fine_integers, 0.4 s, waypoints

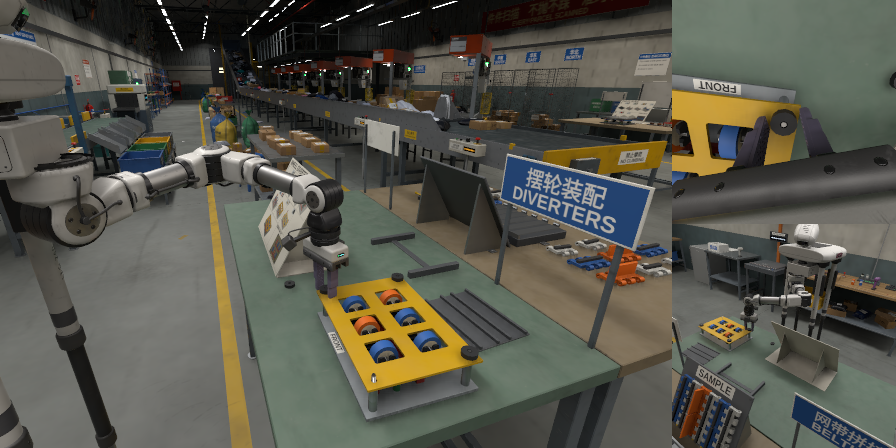R 729 -51 84, 0 0 -100, -36 93 0, 38. Base. Camera 534 -775 534, 27 89 -36, 96 -29 -1
72882,-5111,8422,5776,-30876,-4,3792,0,0,0

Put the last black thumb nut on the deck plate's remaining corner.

71250,53,11828,9913,-29816,9,3792,-23,-42,0
